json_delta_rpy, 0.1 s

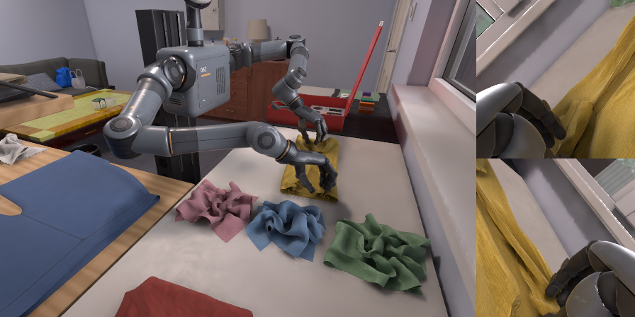R 625 -239 791, 37 4 -93, 70 65 31, 19, tips 17 28 124, 25 64 125, 6 64 125, -14 64 121. L 534 50 798, 20 2 -98, -97 11 -20, 18, tips 17 -29 124, 25 -63 124, 6 -63 125, -14 -63 121. Base. Camera 726 -876 1199, -43 77 -47, 87 49 0

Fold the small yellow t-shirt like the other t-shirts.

{"right": {"position": {"x": -6.0, "y": -1.2, "z": 1.2}, "rotation": {"roll": 0.6, "pitch": 2.3, "yaw": -1.5}, "grip": 0.23, "index": {"index_x": 0.2, "index_y": -1.2, "index_z": 0.2}}, "left": {"position": {"x": -7.9, "y": -0.7, "z": 0.2}, "rotation": {"roll": 0.0, "pitch": 0.9, "yaw": 0.0}, "grip": 0.23, "thumb": {"thumb_x": 0.0, "thumb_y": -1.1, "thumb_z": -0.1}}}
